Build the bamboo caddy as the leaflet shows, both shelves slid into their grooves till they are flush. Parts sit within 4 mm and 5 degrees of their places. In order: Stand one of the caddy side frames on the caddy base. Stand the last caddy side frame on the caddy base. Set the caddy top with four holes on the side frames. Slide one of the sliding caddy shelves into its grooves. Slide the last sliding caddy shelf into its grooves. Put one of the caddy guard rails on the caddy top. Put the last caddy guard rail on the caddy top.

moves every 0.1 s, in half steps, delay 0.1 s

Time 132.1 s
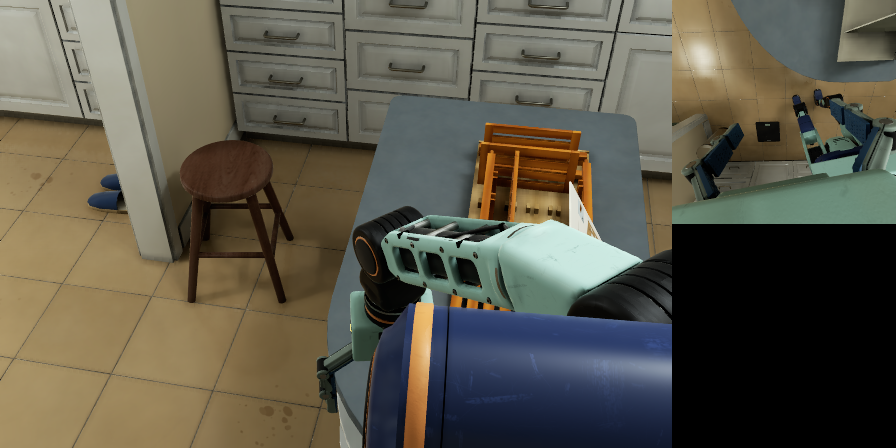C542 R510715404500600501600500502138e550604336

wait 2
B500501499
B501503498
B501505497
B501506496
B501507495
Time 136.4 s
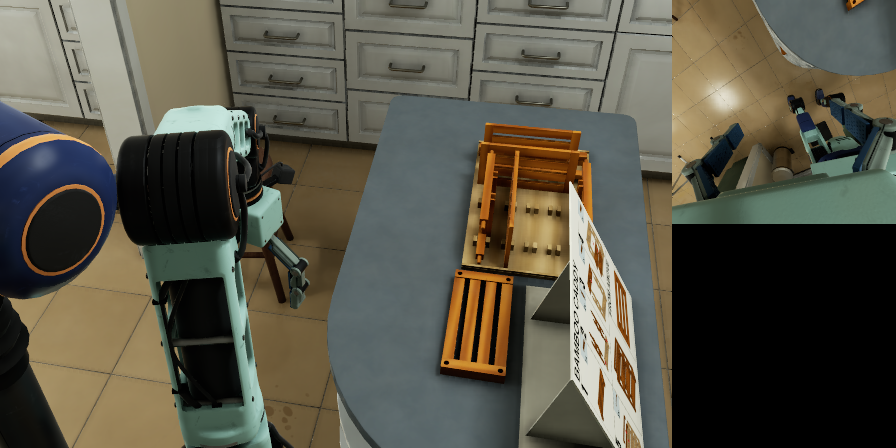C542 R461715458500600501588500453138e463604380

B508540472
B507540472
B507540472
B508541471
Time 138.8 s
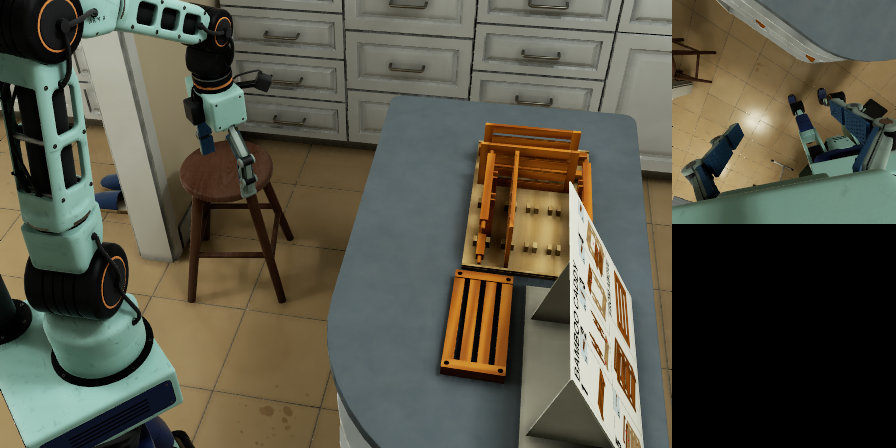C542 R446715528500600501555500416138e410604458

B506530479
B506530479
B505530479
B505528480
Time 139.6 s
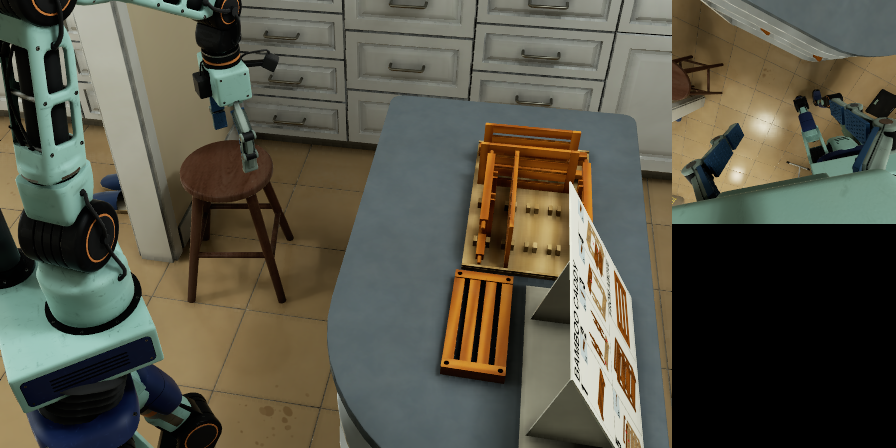C542 R448715546501600501544501410138e403604481

B504523484
B504522485
B504520486
B503519487
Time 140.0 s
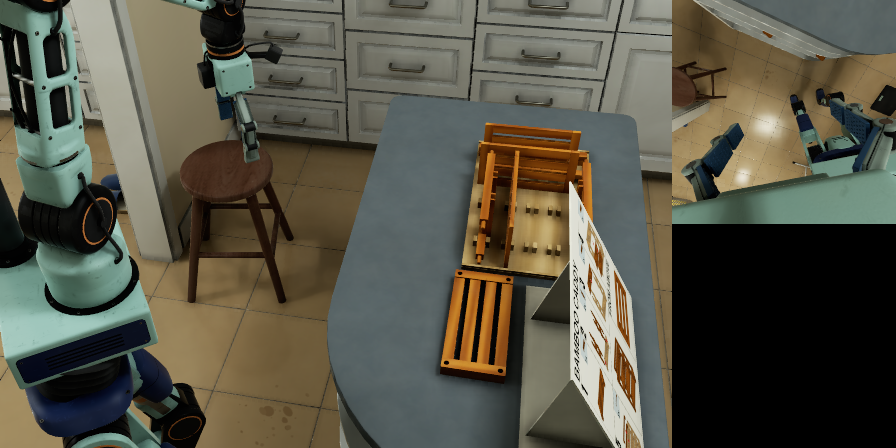C542 R449715554501600501539500408138e401604492

B503518487
B503517488
B503515489
B503514491
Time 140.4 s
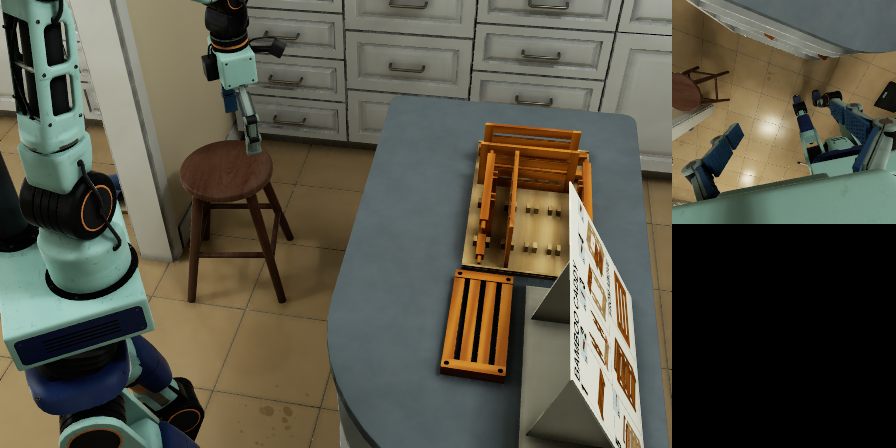C542 R450715558501600501536500407138e400604498

B502513491
B502511492
B502510493
B501508494
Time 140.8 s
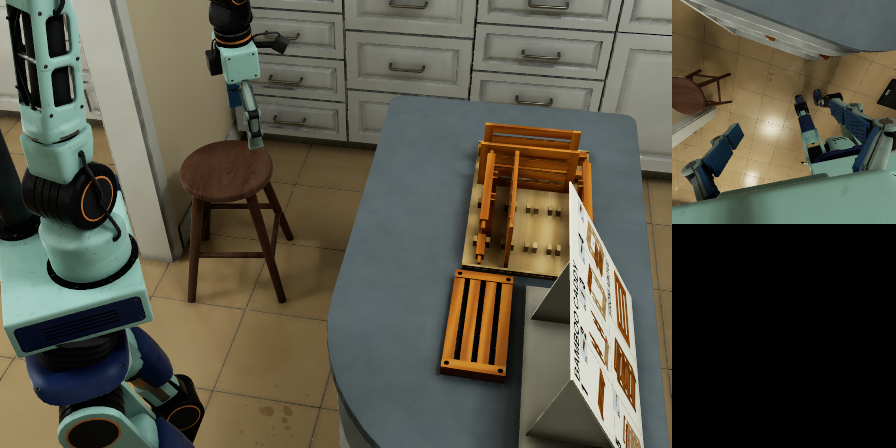C542 R451715562501600501533500406138e399604503

B501507495
B501506496
B501504497
B501503498
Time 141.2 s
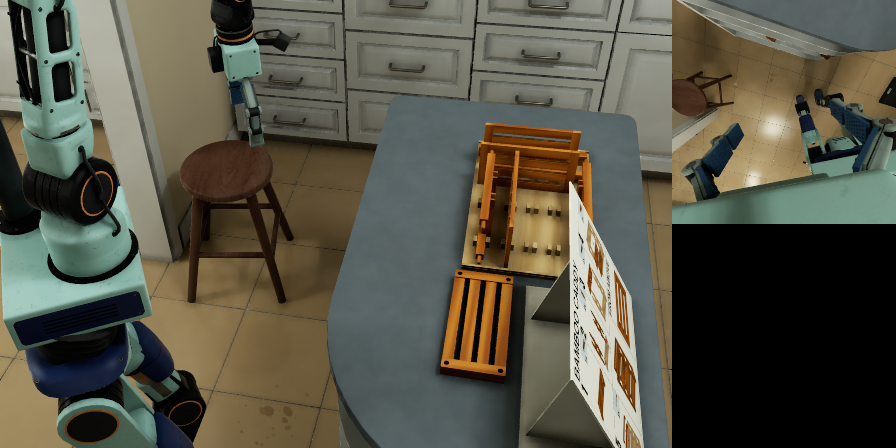C542 R452715564501600501532500405138e399604506

hold
hold
hold
hold
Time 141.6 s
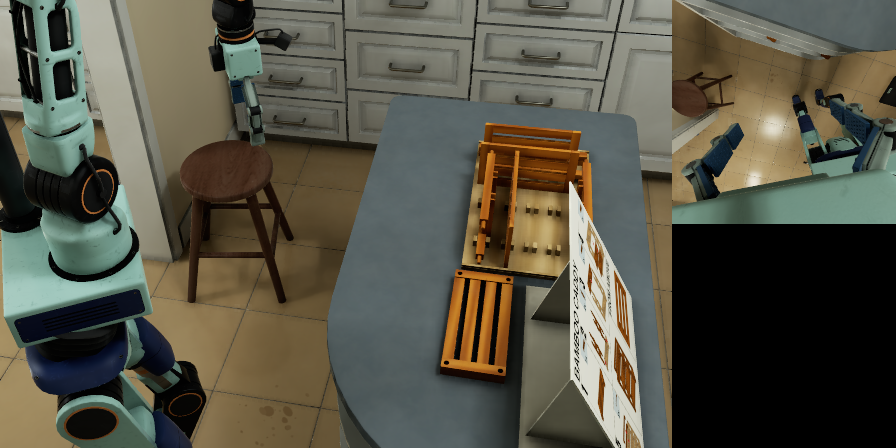C542 R452715565501600501532500405138e399604507

B500501499
B502503497
B504507495
B505511492
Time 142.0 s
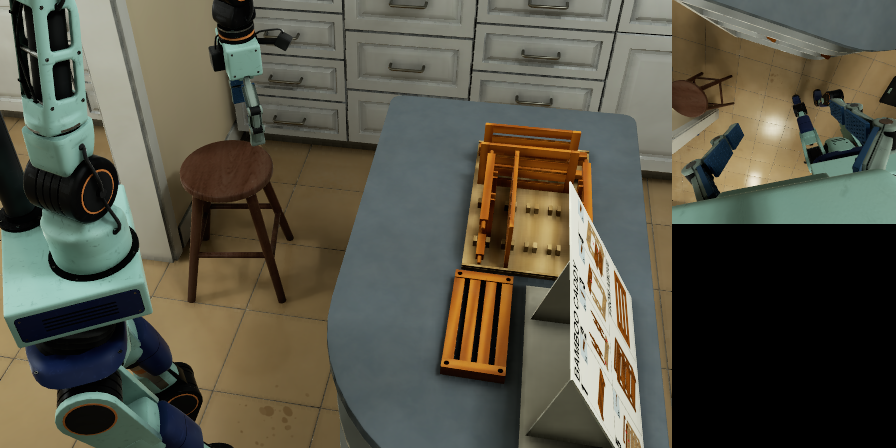C542 R452715565501600501531500405138e399604507

B507514489
B509517486
B510520483
B511523480
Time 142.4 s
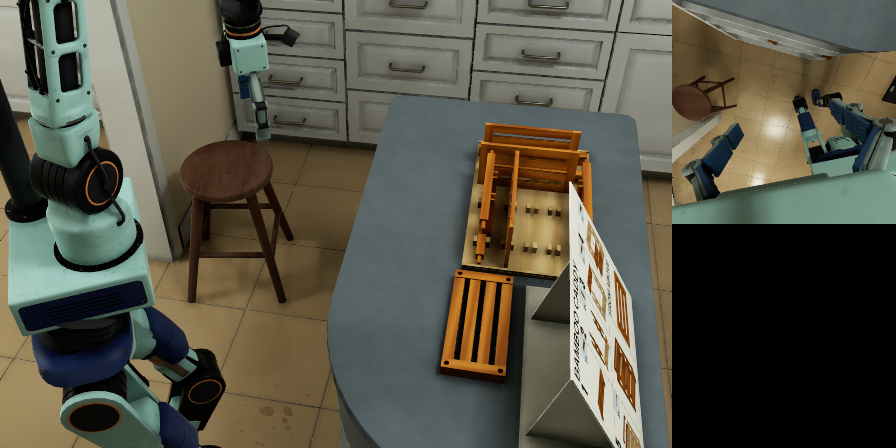C542 R456715569501600501528501404138e401604513

B513526478
B515528477
B516531475
B517533473
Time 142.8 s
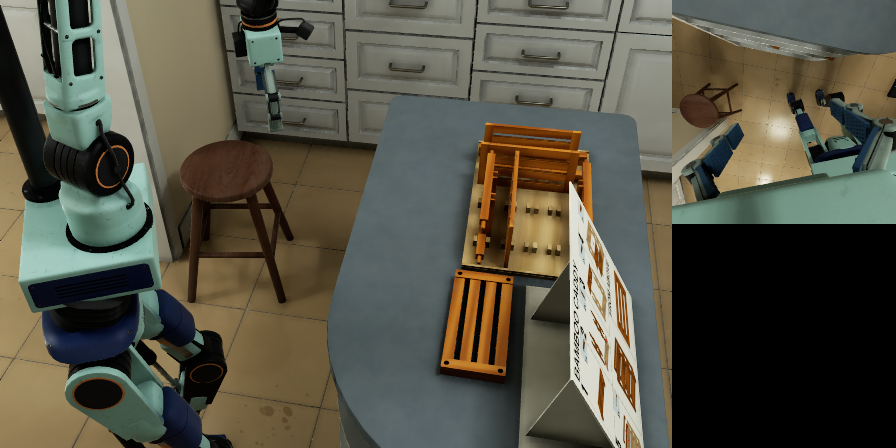C542 R462715576501600501522501402138e404604524

B518534472
B519535470
B519537469
B519537469
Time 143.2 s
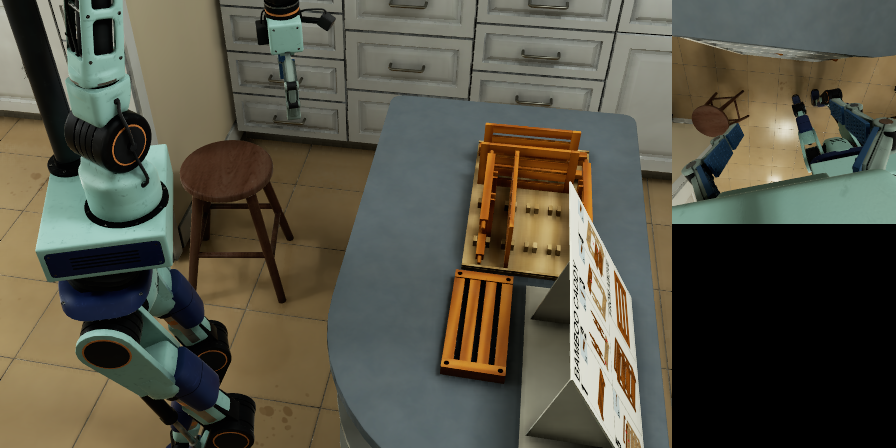C542 R473715586501600501513501401138e410604539

B520538468
B520538468
B520538469
B520537469
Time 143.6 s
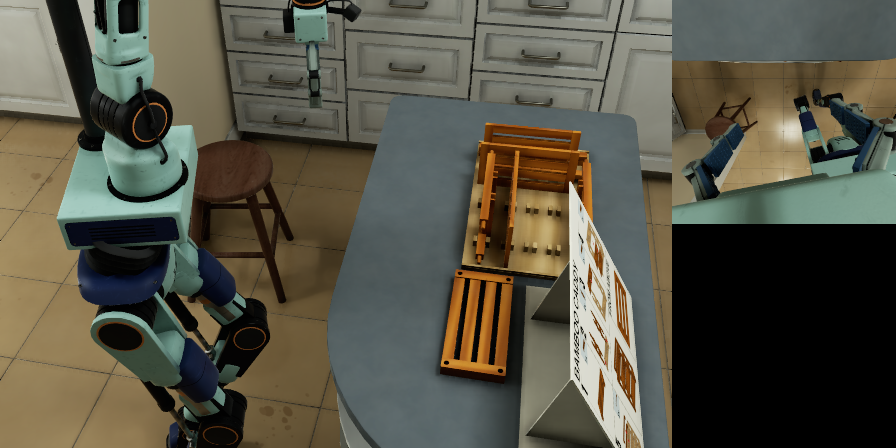C542 R486715596501600501502501400138e420604558

B519536469
B518535471
B518534472
B517532473
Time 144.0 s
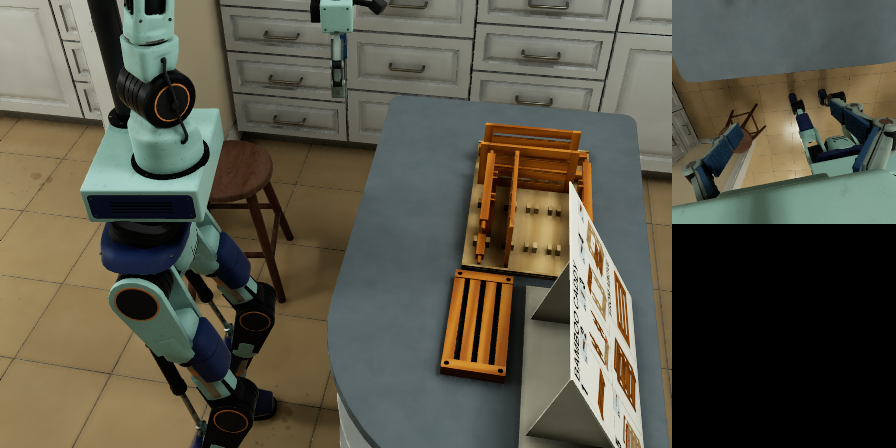C542 R499715604501600500493501400138e429604572

B515530475
B514528477
B513526479
B512522481
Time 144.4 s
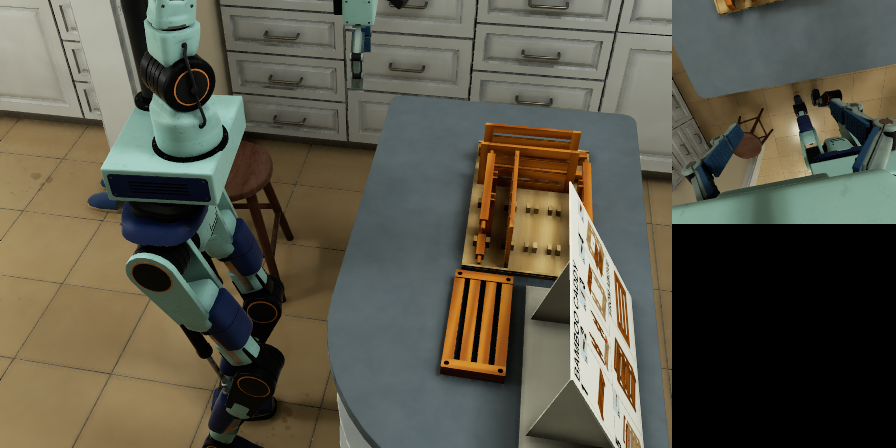C542 R508715609501600500486501401138e435604580

B510519484
B508516486
B506513489
B505510492
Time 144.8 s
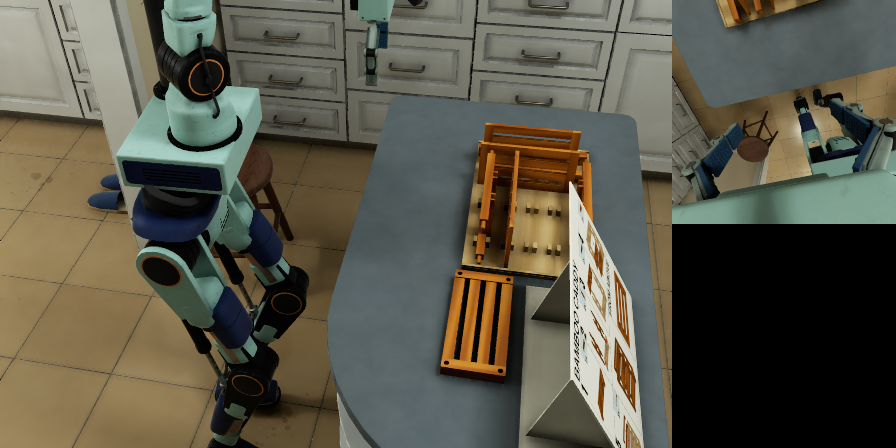C542 R516715612501600500481500402138e441604587

B504507495
hold
hold
hold
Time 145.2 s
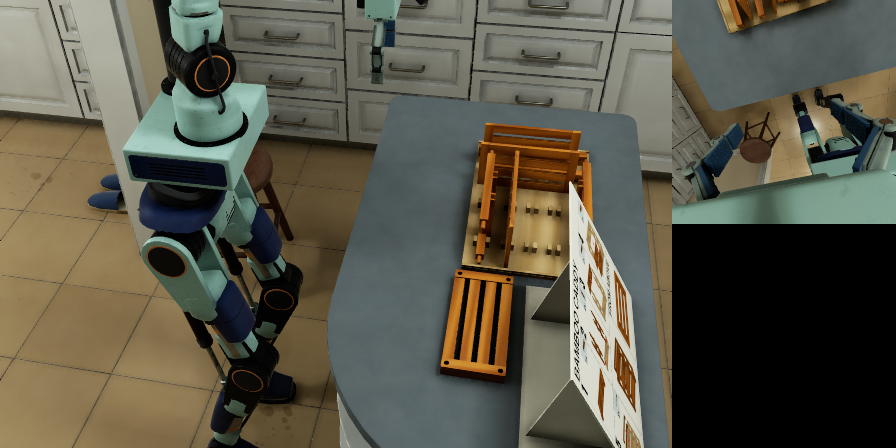C542 R519715613501600500480500402138e444604590

R509504487502510501460
R522510471504522505460
R533514455507532507460
R543518444510540507460
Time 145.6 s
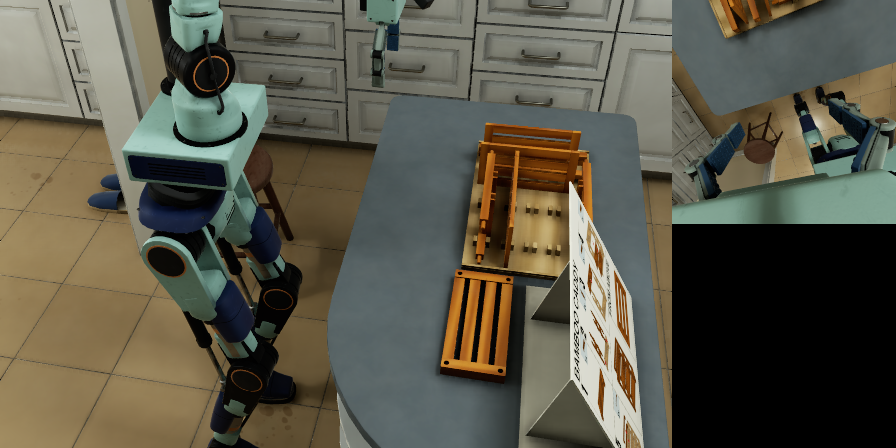C542 R521716609499600502469502405124e448605591

R551522428512550508460
R560526420512558511460
R563528415512560511460
R562528416513560509460
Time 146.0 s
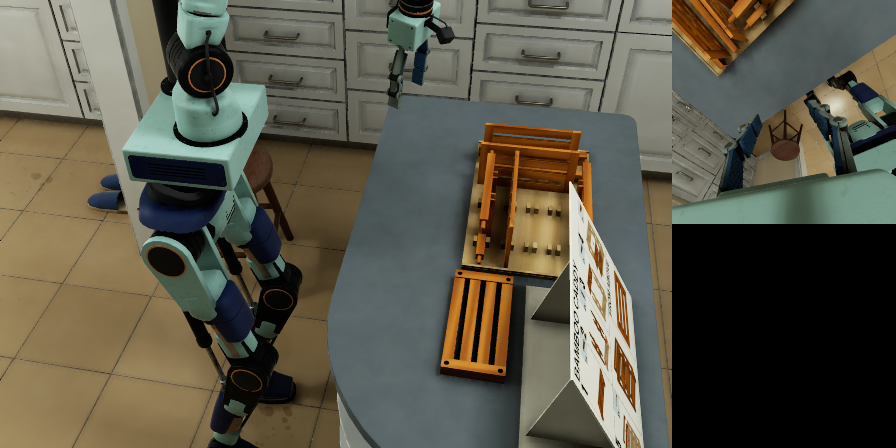C542 R531721595494599511439506421074e459608591

R561526413516560508500
R563526415516560508500
R563528415517558507500
R562528416517558507500
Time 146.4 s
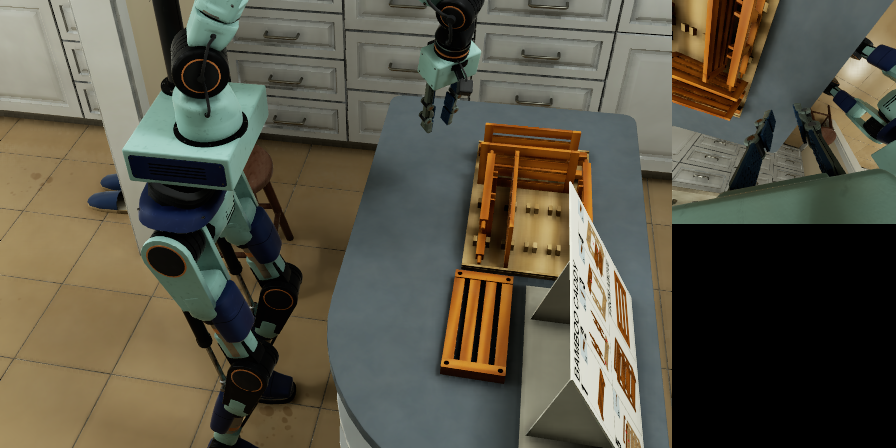C542 R545727576495596526410506457035e477617586

R563528415519560508500
R563528417520558506500
R556534432517550504500
R545540455513538502500
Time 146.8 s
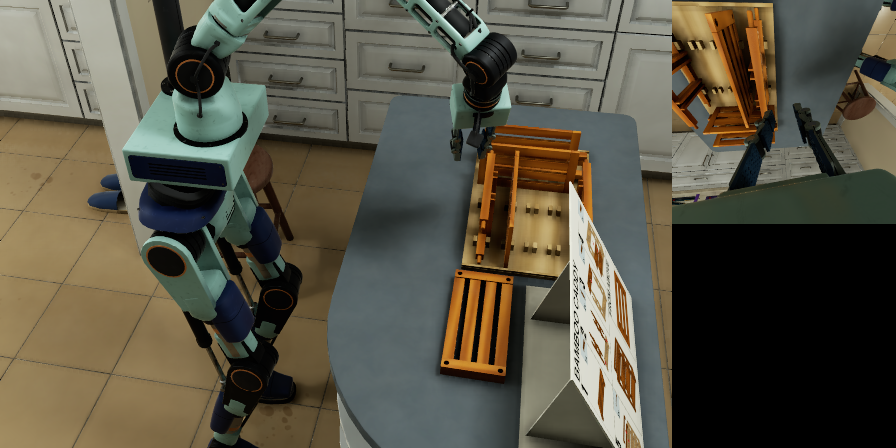C542 R559733557503591541400503501035e493629574

R530540484507524500500
R516536501503512499500
R505520506
hold
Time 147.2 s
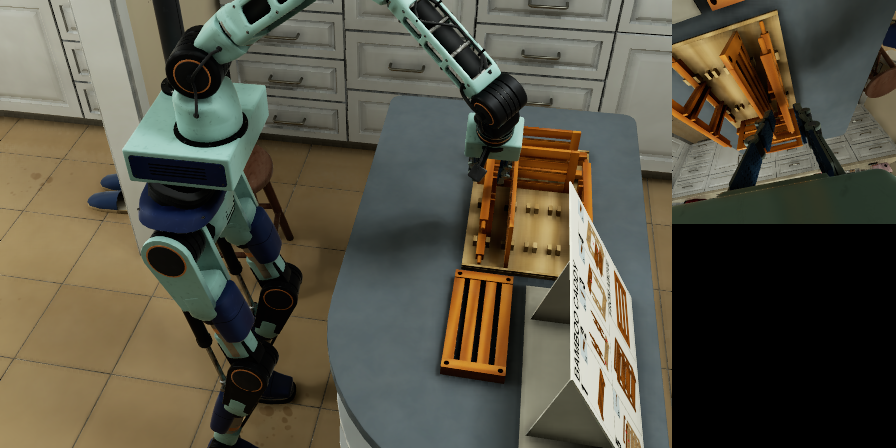C542 R566741552510588546402500521035e499637568

hold
hold
hold
R503518509501502498500
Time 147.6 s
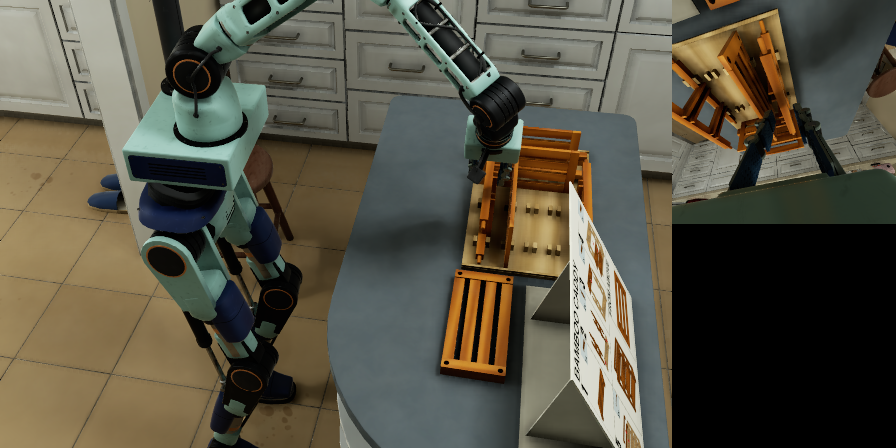C542 R566742552510588546402500521035e499637568

R506538519e513514509
R506544523501500498500
R505540521
R503534517
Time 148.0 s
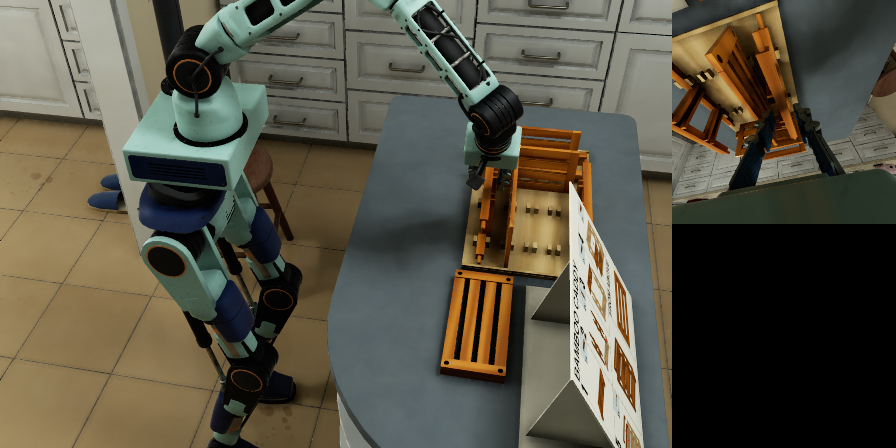C542 R567750556512588546402501522035e502641569

R503526514
R502516511
R501508506500500500465
hold
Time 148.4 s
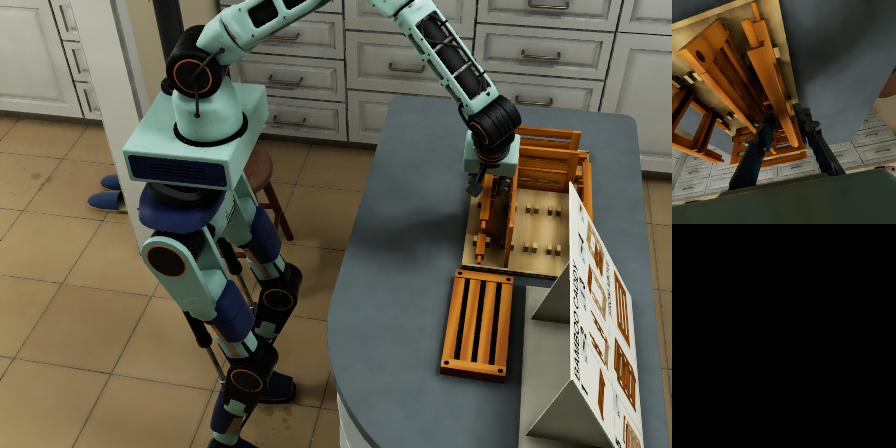C542 R568754559511588546402501522035e503642570

hold
hold
R500500500
hold
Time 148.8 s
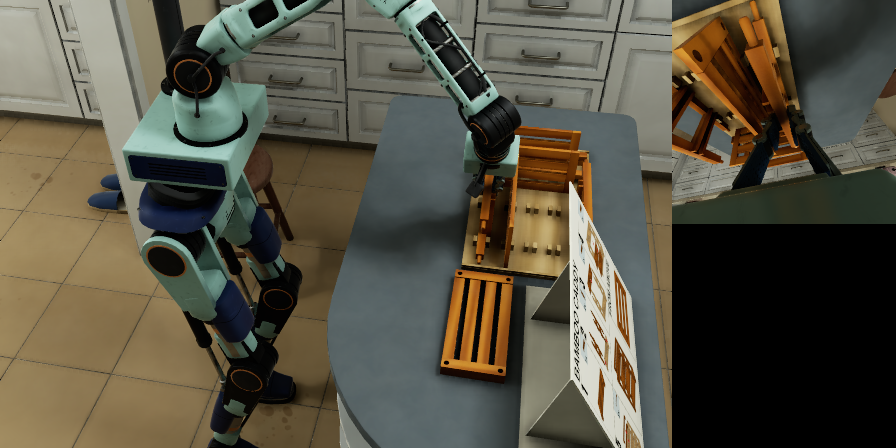C542 R568755559512588546402501522015e503642570

hold
hold
R500480500
R500458500
R500432500
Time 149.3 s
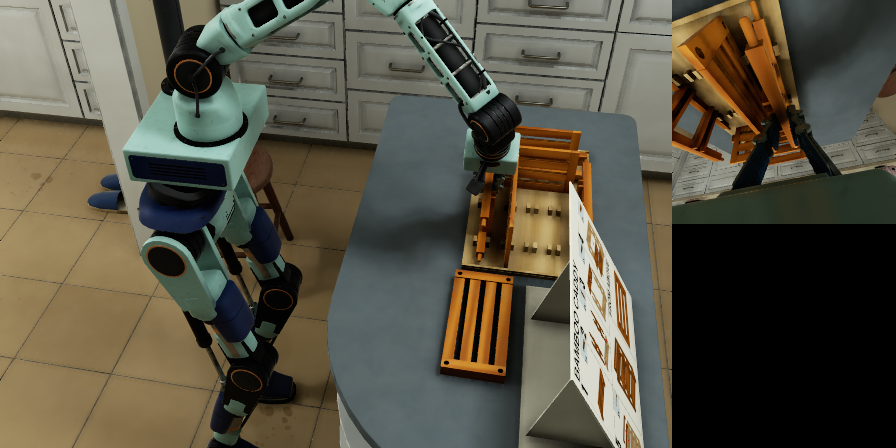C542 R568752559512588546402501522015e502641570

R500416500
R500396500
R496386495497500501500
R484398474486500500500
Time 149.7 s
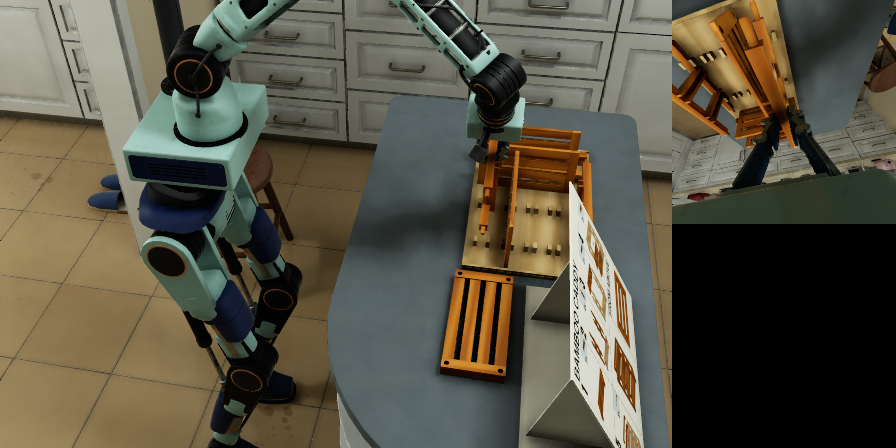C542 R567729558512589545403502522015e494630573

R468420447471498497500
R454454422456498497500e447452542
R446486405445498496500
R448504402440494496500
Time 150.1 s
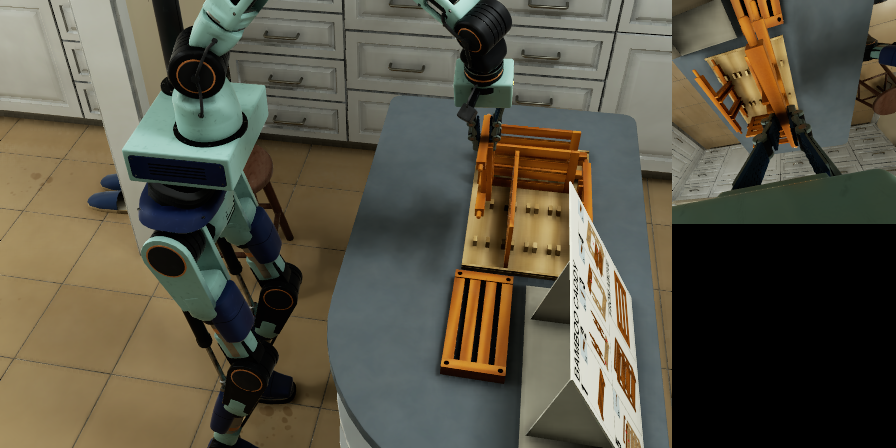C542 R558718543515598516403511519015e482620581

R450510403442490497500
R456516405441484498500
R461520408441478498500
R467522413445474499500
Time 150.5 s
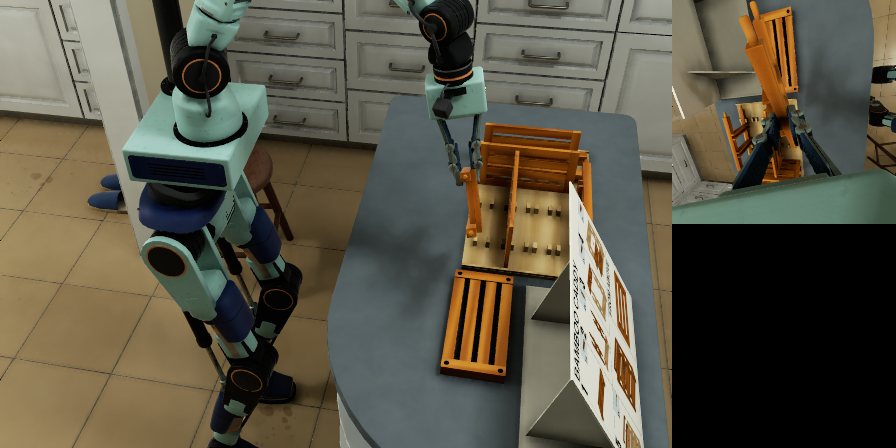C542 R550720524518596480402519504015e475615586

R469524414450470500500
R471524415455466498500
R472524416458464498500
R473524419462464499500
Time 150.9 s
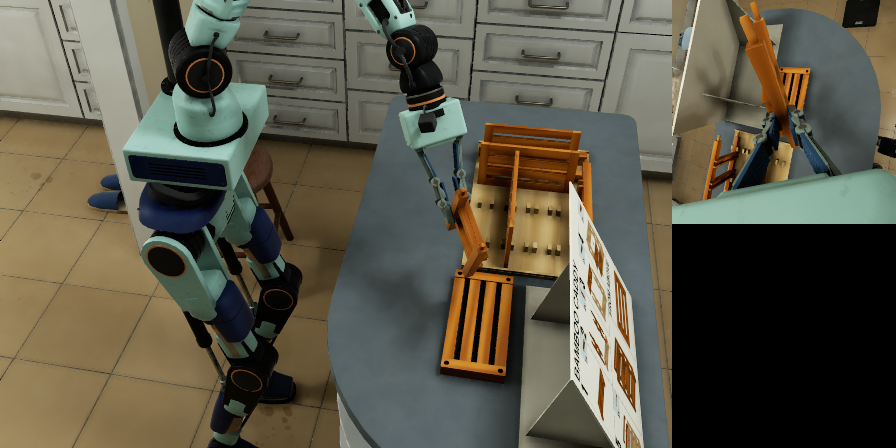C542 R543725506528583452405517475015e474615590

R474526417464462500500
R476524418468460500500
R478522422472458498500
R482518427475456495500
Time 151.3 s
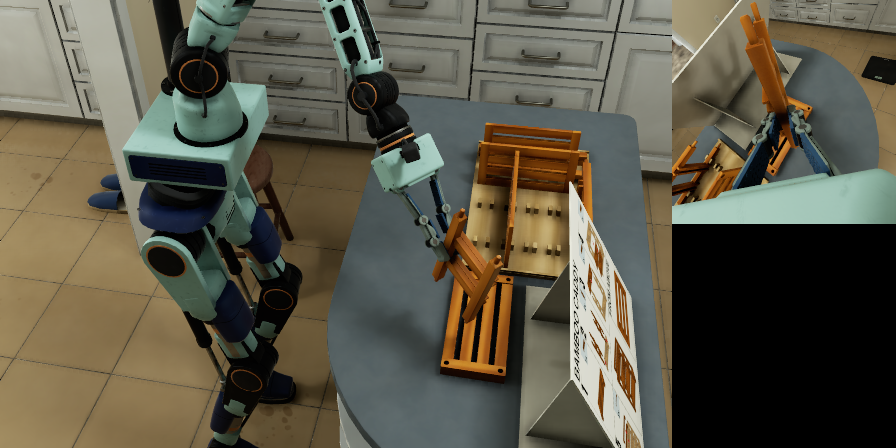C542 R538731486547568443419507442015e476616576

R487516438478454493500e505520407
R494512448482454490500e505526411
R499510456485454490500e504532409
R501510460489452488500e504540406
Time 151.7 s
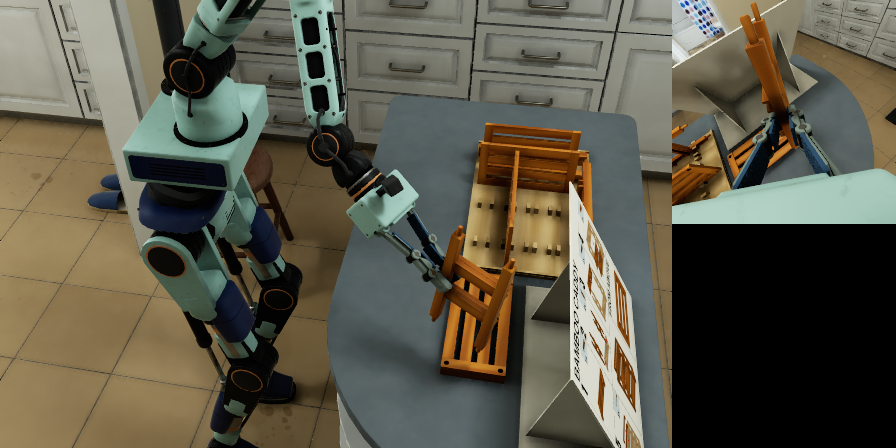C542 R536733475566557452440502420015e477620561

R502514465492450487500
R501528470493456488500
R501540477495464489500
R501544488497478493500
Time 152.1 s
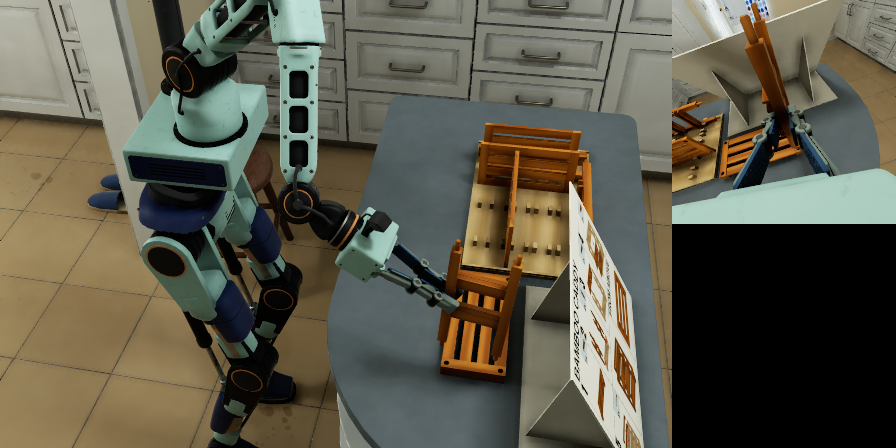C542 R537738468585548477474500403015e479634536

R499538494498490496500
R500520500
R500508500
hold
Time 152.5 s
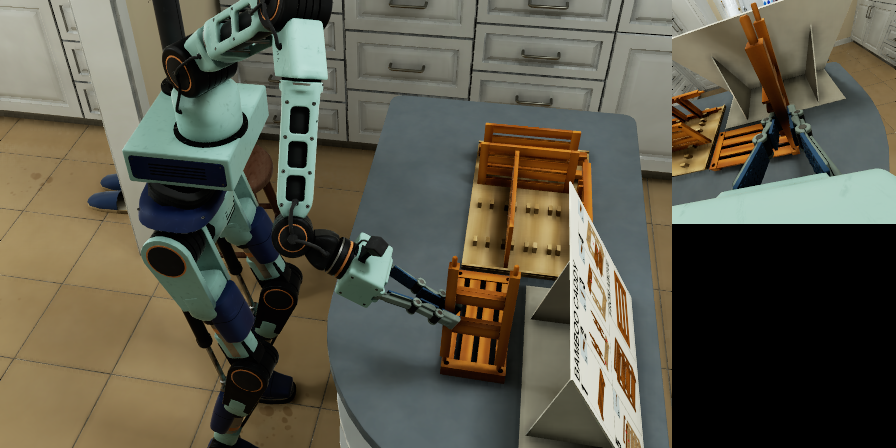C542 R537743467587546480478500402015e480639531

hold
R503504502503498499500
R505508503
R504508501
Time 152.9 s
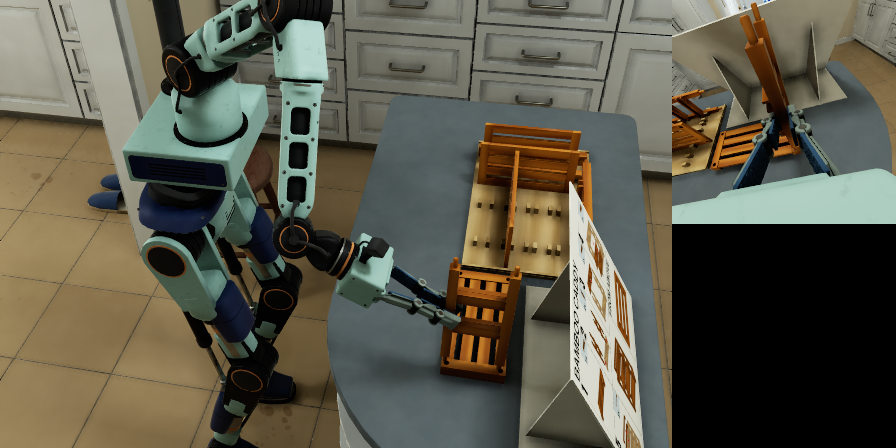C542 R537744467587546482479501402015e480640531

R503506499
R500508500
R500510500
R500512500
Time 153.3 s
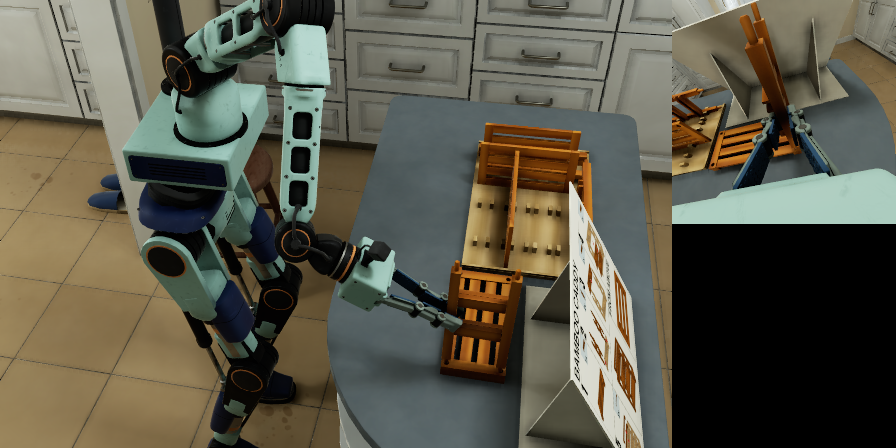C542 R538746467587546482479501402015e481641530

R500512500
hold
hold
hold
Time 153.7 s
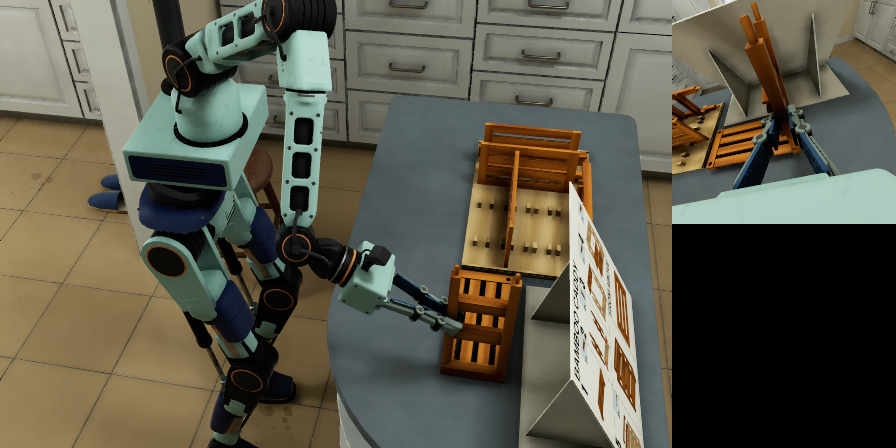C542 R538748467587546482479501402015e481643529

R499506502
R499512502
R498514499
R498508499
hold
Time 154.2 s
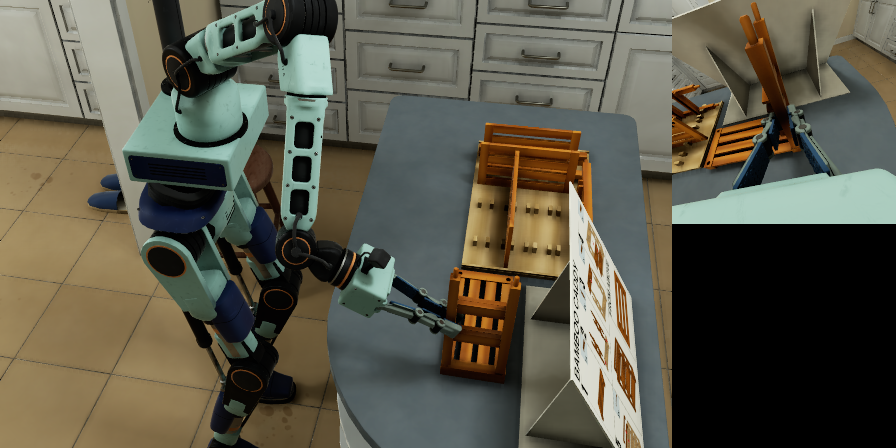C542 R538750467587546482479501402015e482644528

hold
R500502500500500500522
hold
hold
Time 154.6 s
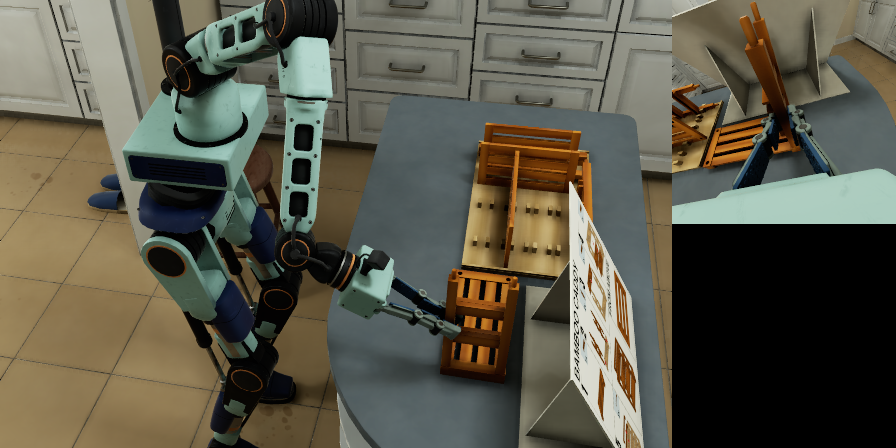C542 R537750467587545482479501402025e482645528

hold
hold
hold
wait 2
R482490505
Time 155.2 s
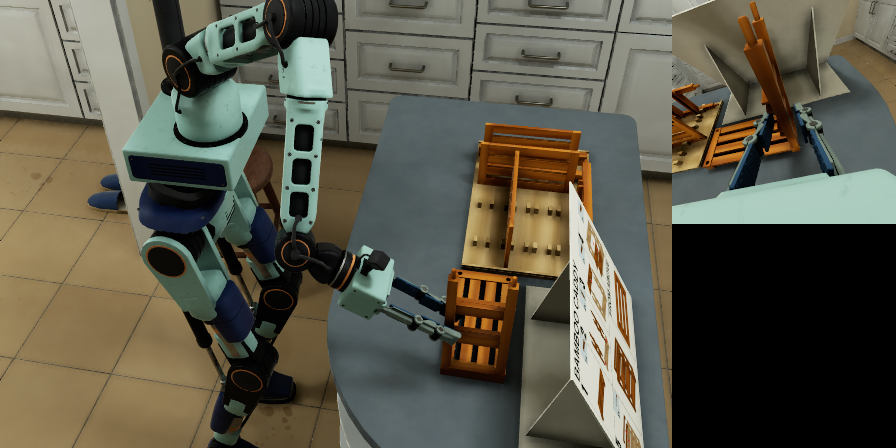C542 R538750467587546482479501402038e482645528

R463480509
R443468512500498500500
R436462517496496502500e476466510
R456466528479486505500
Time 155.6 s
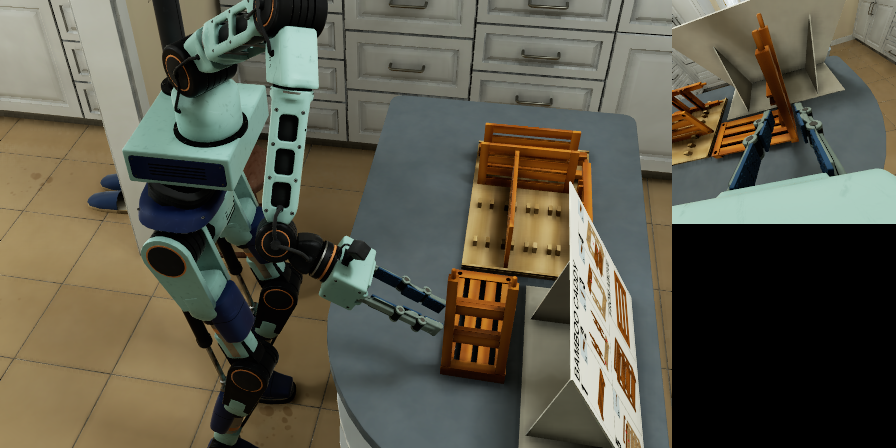C542 R528745469587546482479500402038e478641529

R489474541463472509500
R515486542453466512500
R526494540451466512500
R535496541452466511500
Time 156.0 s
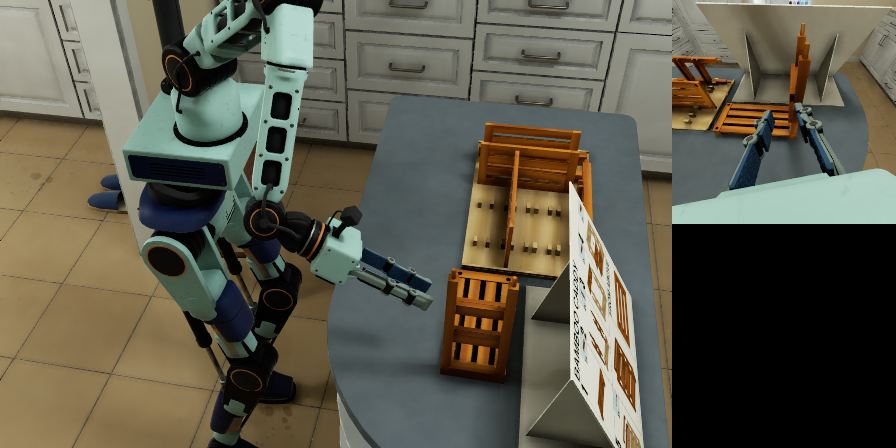C542 R527740479587548486503467406038e479634536

R538496543452464511500
R543494546453464509500
R546492550456464508500
R550490558457460510500
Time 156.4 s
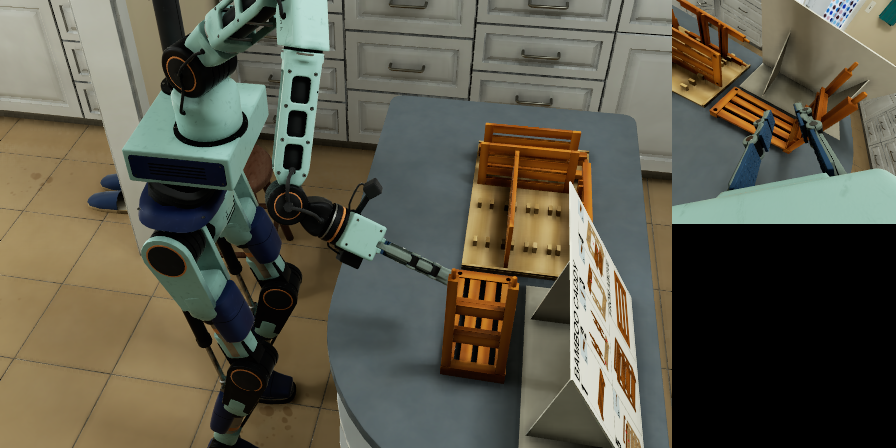C542 R535740488586549491526440424038e482633542

R555488564459458511500
R560488568462456510500e518488556
R564486573462454510500
R566488574462454510500
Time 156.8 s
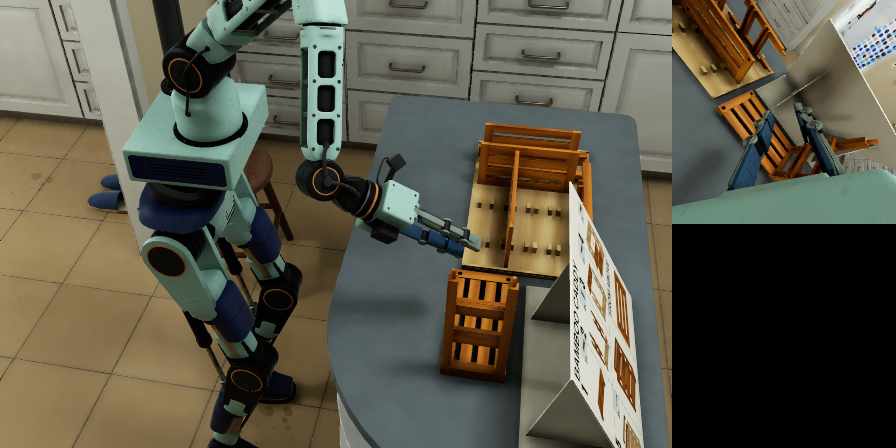C542 R550737504583556504553423464038e486629556

R564490573463456511500
R563494572463458511500
R561496570461458512500
R562500569459458511500
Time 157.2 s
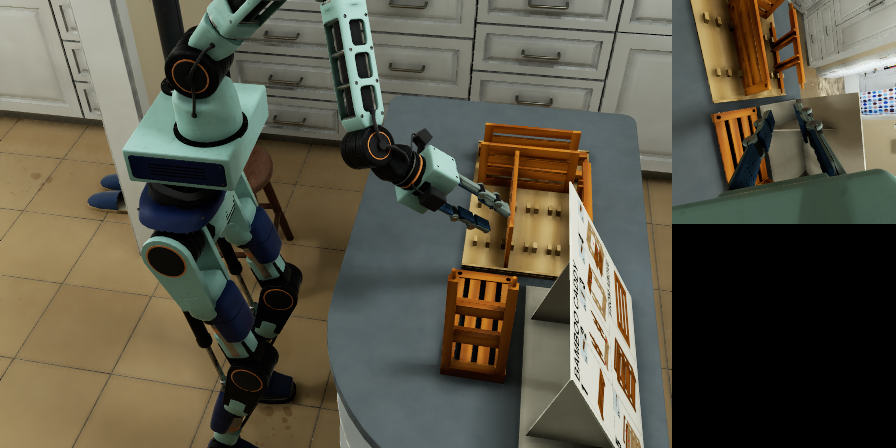C542 R563735520575565512565424507038e488626568

R562502569458460512500
R560506568458460512500e515504563
R560508565458462512500
R560512565456462511500
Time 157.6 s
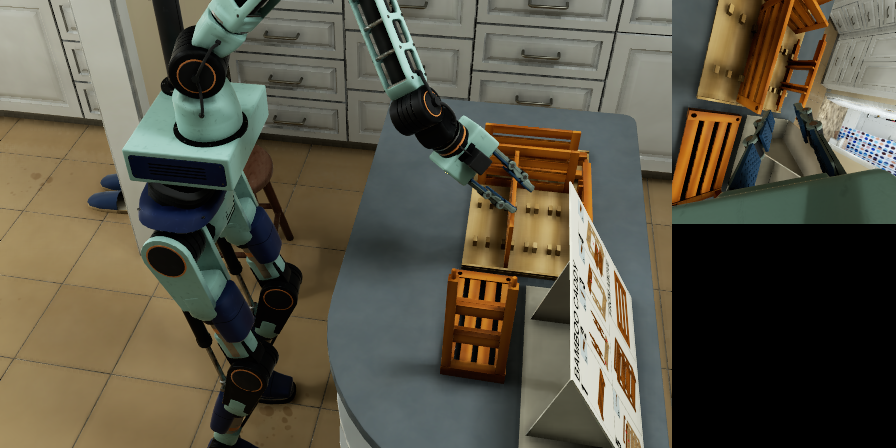C542 R577737535564576511563440550038e491627581

R559514567456462511500
R556516567456460511500
R555518564457462510500
R553524560456462508500
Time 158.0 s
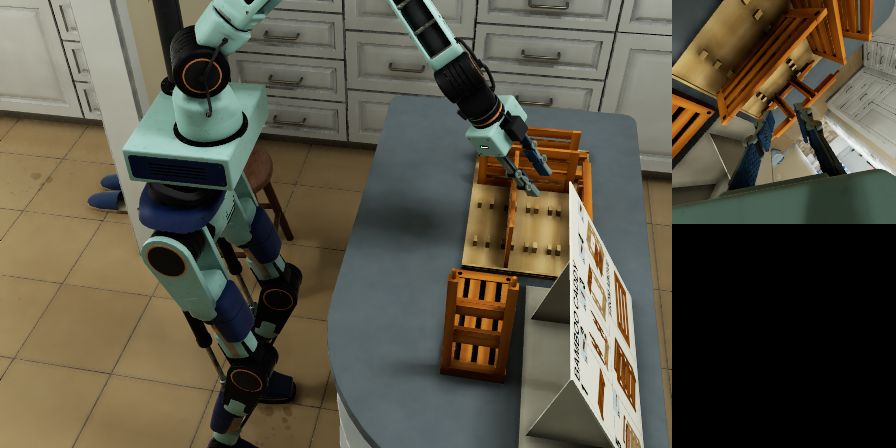C542 R588740548556583503549464579038e494630591

R553528558457462507500
R551534549464466507500
R546538536472474505500
R537538520482484502500
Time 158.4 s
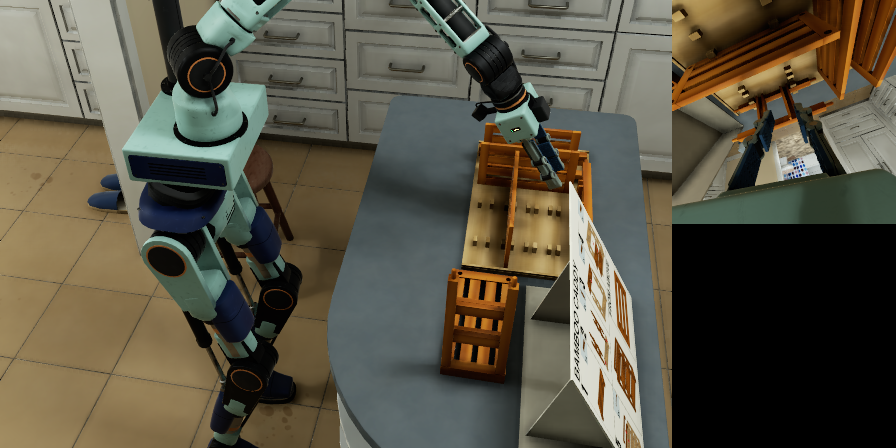C542 R599747559551585493526492596038e499639604

R524530507490492500500
R511518502
hold
R500500500
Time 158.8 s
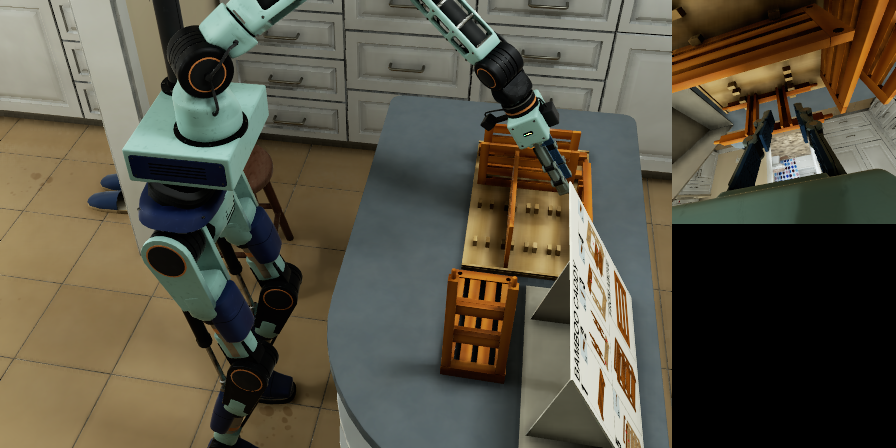C542 R604752561551585490521499598038e503647607

hold
R503504499
R514520493
R528540487499502497500
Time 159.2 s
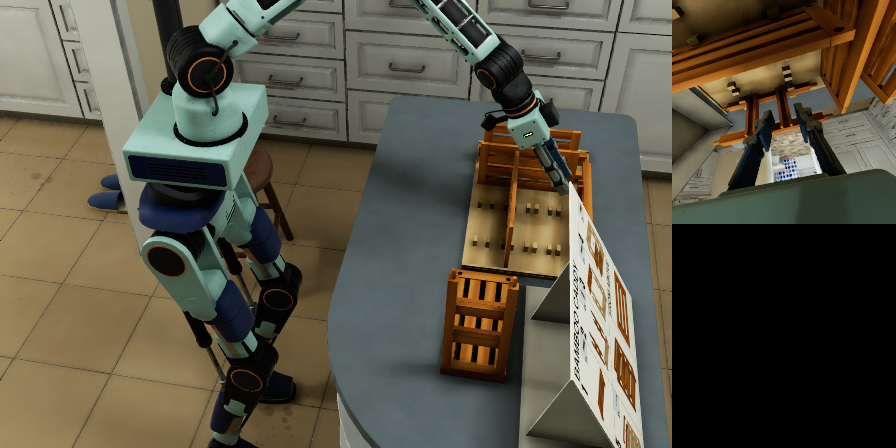C542 R605754560551585490521499598038e505649606

R534550489
R531548494
R525540495
R522534496
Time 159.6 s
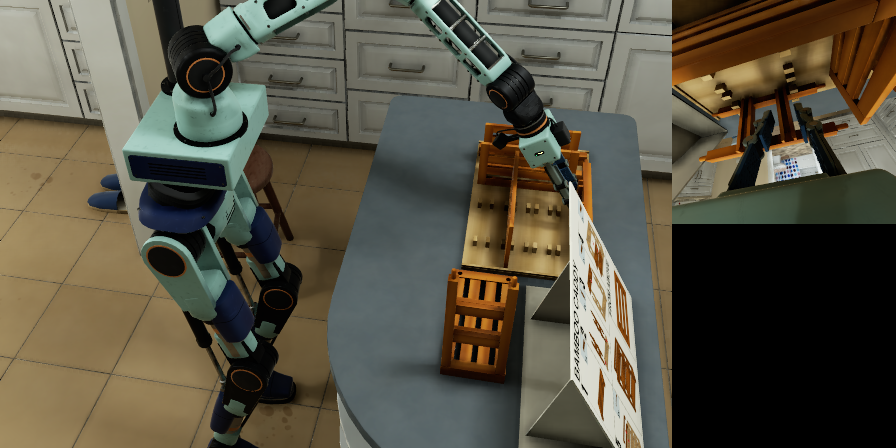C542 R612764558552585489522499598038e510658603

R514522497
R506510499500500500462
hold
R500500500
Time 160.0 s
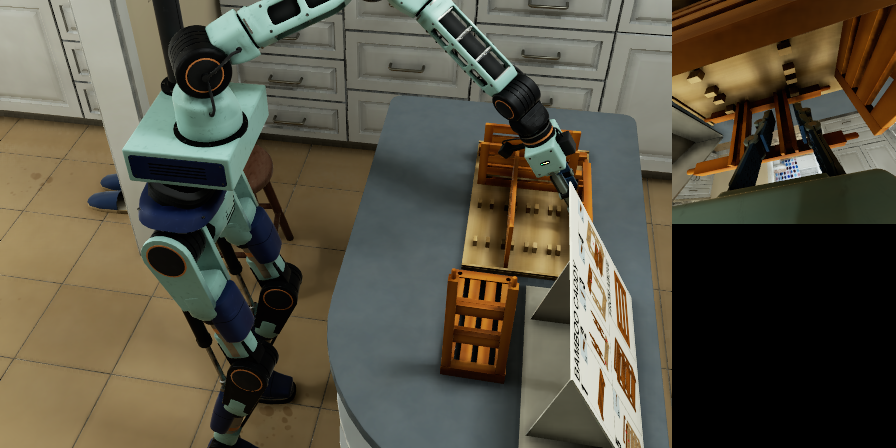C542 R614767558552585489522499598031e512662603

hold
hold
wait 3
R500480500
R500458500
